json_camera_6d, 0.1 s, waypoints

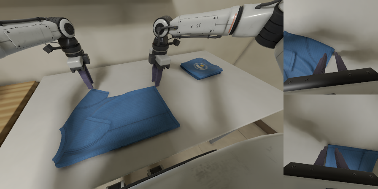R 78 -71 540, 0 68 73, 31 70 -65, 34. L -282 -57 526, 0 68 73, -31 -70 65, 34. Base. Head -18 47. Camera 1182, 0 -68 -73
{"right": {"position": [0.078, -0.071, 0.540], "rotation": [0.951, -0.223, 0.213, 0.308, 0.696, -0.649], "gripper": 0.034}, "left": {"position": [-0.282, -0.057, 0.526], "rotation": [-0.951, 0.227, -0.209, -0.308, -0.696, 0.649], "gripper": 0.034}, "base": [0.000, 0.000, 0.000], "head": [-0.313, 0.820]}

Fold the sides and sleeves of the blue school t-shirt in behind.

{"right": {"position": [0.078, -0.061, 0.549], "rotation": [0.951, -0.223, 0.213, 0.308, 0.695, -0.649], "gripper": 0.034}, "left": {"position": [-0.283, -0.045, 0.536], "rotation": [-0.951, 0.227, -0.210, -0.310, -0.692, 0.652], "gripper": 0.034}, "base": [-0.001, 0.000, 0.000], "head": [-0.305, 0.816]}
